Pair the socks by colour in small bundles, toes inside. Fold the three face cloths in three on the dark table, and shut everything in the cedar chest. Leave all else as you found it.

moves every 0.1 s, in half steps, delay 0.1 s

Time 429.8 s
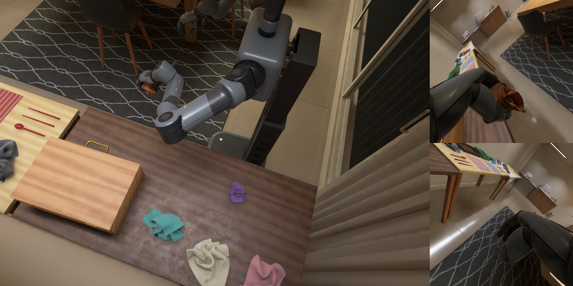C563 R479761557495600501401495514026t516526623i525568624m506568625r486568621e577666581 L440761460498600501589502454038t516481624i526426625m506426624r485426621e477688363

B509500498
B508500498
B507500498
B505500499
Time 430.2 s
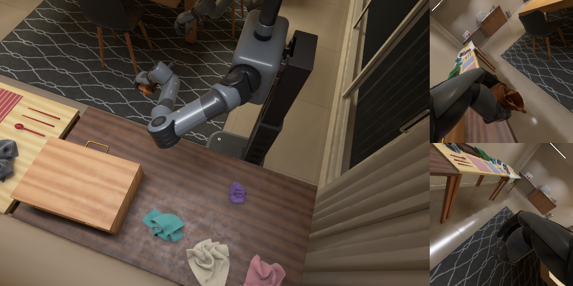C563 R476760557495600502401495513026t516526623i525568624m506568625r486568621e575666582 L436761460499600502589502454038t516481624i526426625m506426624r485426621e472689366

B503500499
hold
hold
B501500498
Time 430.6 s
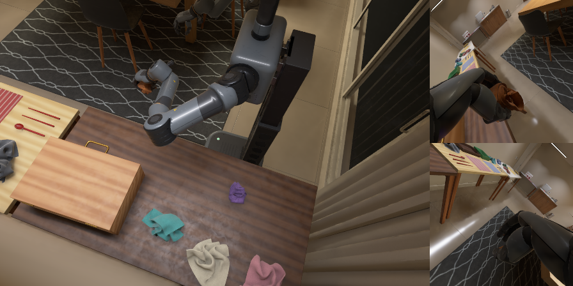C563 R475761559495600501401495513026t516526623i525568624m506568625r486568621e574666582 L436761462498600501589502454038t516481624i526426625m506426624r485426621e470689368

B503500498
B505500498
B507500498
B508500498
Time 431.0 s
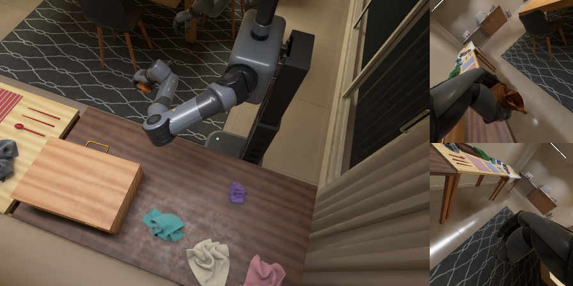C563 R474761559495600501401495513026t516526623i525568624m506568625r486568621e573666582 L434761462498600501589502454038t516481624i526426625m506426624r485426621e469689368

R497504501 B508500497
B508500497
B509500496
L495500482 B509500496
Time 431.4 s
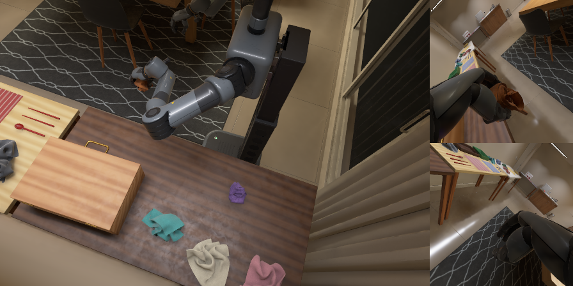C563 R470762563495600500401495513026t516526623i525568624m506568625r486568621e567666584 L431761466498600500589502454038t516481624i526426625m506426624r485426621e466688366

B510500497
B510500498
B510500498
B509500498
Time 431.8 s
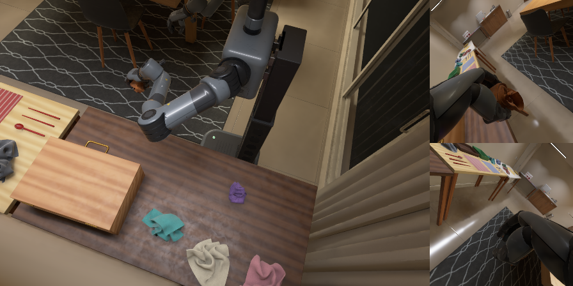C563 R465761561495600501401495514026t516526623i525568624m506568625r486568621e563666585 L426762464499600501589502454038t516481624i526426625m506426624r485426621e463688366

B508500499
B507500499
B505500500
B503500500
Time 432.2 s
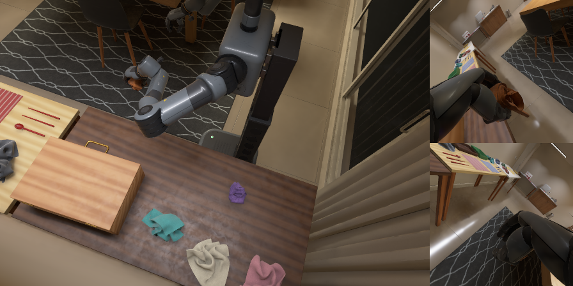C563 R463762563495600501401495514026t516526623i525568624m506568625r486568621e560666586 L423761466498600501589502454038t516481624i526426625m506426624r485426621e460688368

hold
B501500500
B502500500
B503500500
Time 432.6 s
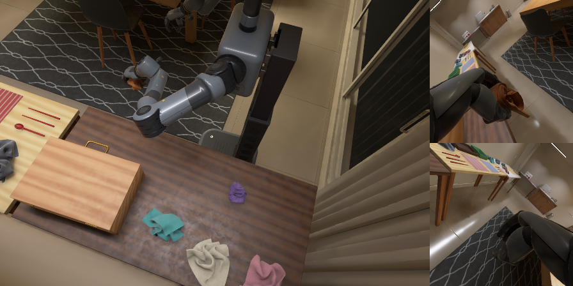C563 R463762563495600501401495514026t516526623i525568624m506568625r486568621e560666586 L423761466498600501589502454038t516481624i526426625m506426624r485426621e459688368

B505500500
B506500500
B507500501
B508500501
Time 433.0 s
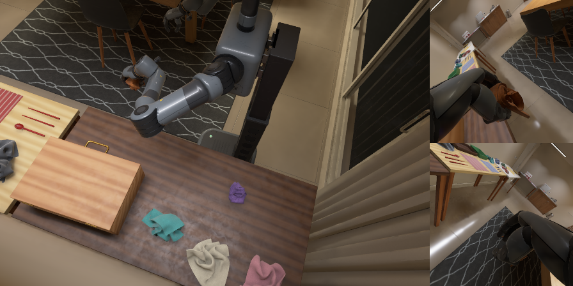C563 R460762564495600501401495514026t516526623i525568624m506568625r486568621e558666586 L420761467498600501589502454038t516481624i526426625m506426624r485426621e457688369

B510500501
B510500501
B510500501
B510500501
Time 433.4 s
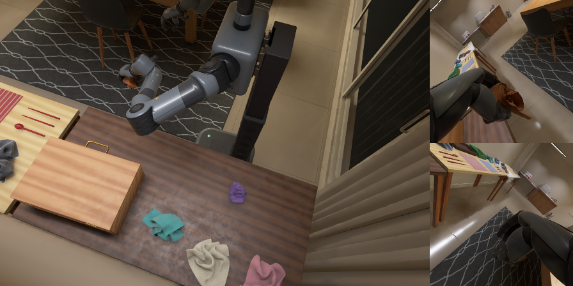C563 R456762565495600501401495514026t516526623i525568624m506568625r486568621e554666588 L416761468498600501589502454038t516481624i526426625m506426624r485426621e452688370

B510500501
B510500501
B509500501
B508500500
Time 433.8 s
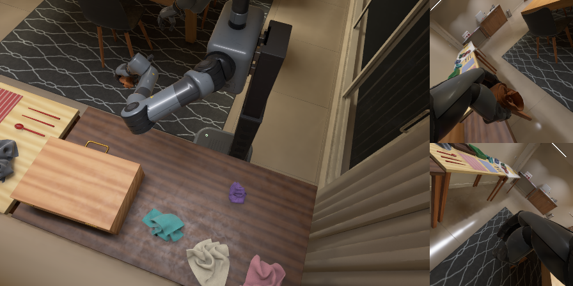C563 R452762566495600501401495514026t516526623i525568624m506568625r486568621e550666589 L412761469498600501589502454038t516481624i526426625m506426624r485426621e449688371

B507500500
B506500500
B505500500
B503500500
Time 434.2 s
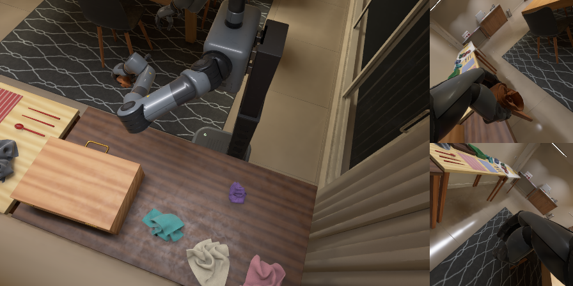C563 R449762567495600501401495514026t516526623i525568624m506568625r486568621e547666590 L410761470498600501589502454038t516481624i526426625m506426624r485426621e446688372

B502500500
hold
B502500500
B503500500
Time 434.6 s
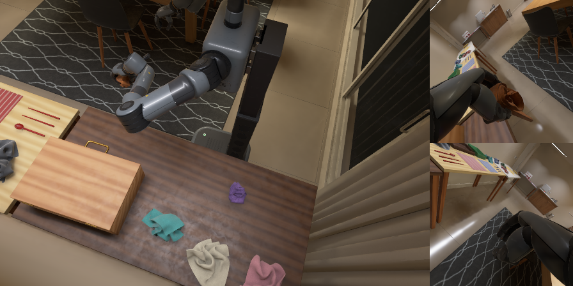C563 R448762567495600501401495514026t516526623i525568624m506568625r486568621e546666590 L409761470498600501589502454038t516481624i526426625m506426624r485426621e445688372

B504500500
B506500500
B507500500
B508500500
